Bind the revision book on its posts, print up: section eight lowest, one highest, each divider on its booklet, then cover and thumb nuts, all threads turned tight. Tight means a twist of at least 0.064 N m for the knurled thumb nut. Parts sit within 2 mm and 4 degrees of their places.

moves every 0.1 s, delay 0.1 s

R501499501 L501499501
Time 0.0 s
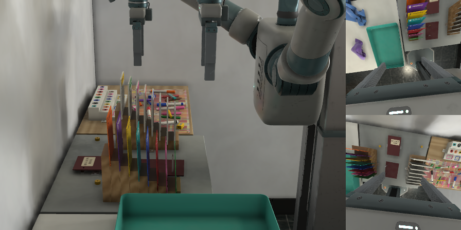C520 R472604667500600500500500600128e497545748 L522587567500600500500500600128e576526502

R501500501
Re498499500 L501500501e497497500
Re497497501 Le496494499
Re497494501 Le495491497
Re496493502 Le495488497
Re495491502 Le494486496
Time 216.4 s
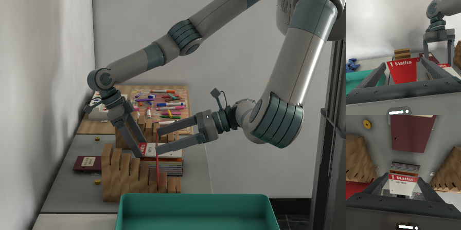C520 R475674641547588498504500600104e511589688 L489647596406533500500500600128e558600516

R505499501
hold
R502499502
R500499502
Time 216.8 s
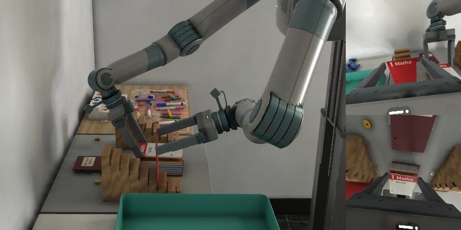C520 R476674641546589498505500600104e512590689 L489647596406533500500500600128e558600516

R498499502
R499499500
R501499500
R502500500
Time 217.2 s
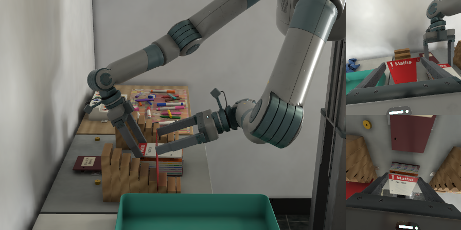C520 R475674641547588498504500600104e511589688 L489647596406533500500500600128e558600516

R502501501500500501500
R502502501500500502500
R502502501
R502501501499500502500
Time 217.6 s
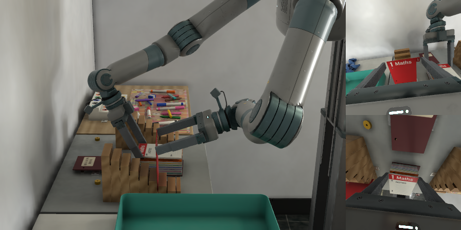C520 R475675641545589498504500600104e512590689 L489647596406533500500500600128e558600516

hold
hold
R502499501500500500500
hold
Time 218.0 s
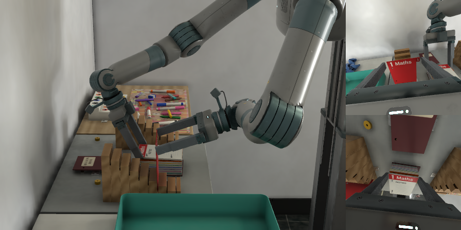C520 R475675641544590498504500600104e512591690 L489647596406533500500500600128e558600516

hold
R501499501500500500524 L501499501500500501480
hold
hold
hold
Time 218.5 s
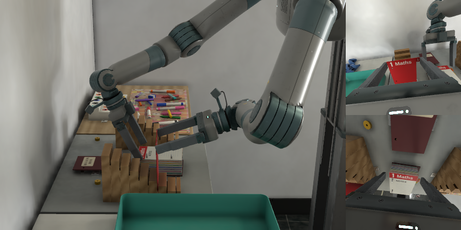C520 R475675640544590498504500600128e512591690 L489647596405532500500500600116e558600516

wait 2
L501498501
L501495501e495496499
R502497502 L501489501
R502491502 L501478501
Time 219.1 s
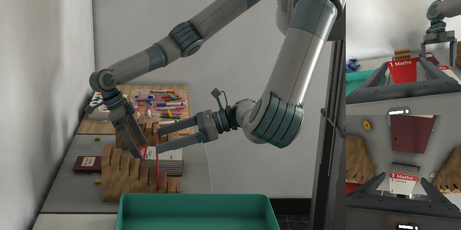C520 R475675640544590498504500600128e512591690 L489646596405532500500500600116e557599516

R502484505500500501500e496498515 L501469501
R503473512500500503500 L501465501
R505463521500500505500 L501469502
R507457533500499507500 L501479504e492495500
